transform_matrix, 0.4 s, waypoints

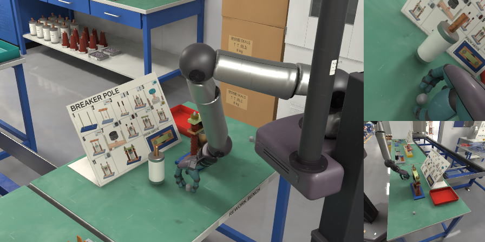R 391 247 817, 0 0 -100, 91 42 0, 35, tips 15 22 124, 24 72 125, 6 72 126, -10 40 65, -22 39 59. Camera -733 795 1756, 80 -37 -48, -42 -91 1
matrix: -0.418 0.908 0.001 0.391 0.908 0.418 -0.003 0.247 -0.003 -0.001 -1.000 0.817; gripper: 0.035; thumb: 0.015 0.022 0.124; index: 0.024 0.072 0.125; middle: 0.006 0.072 0.126; ring: -0.010 0.040 0.065; little: -0.022 0.039 0.059

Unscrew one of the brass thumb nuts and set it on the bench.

matrix: -0.418 0.908 0.001 0.391 0.908 0.418 -0.003 0.246 -0.003 -0.001 -1.000 0.824; ring: -0.009 0.040 0.066; little: -0.021 0.039 0.059
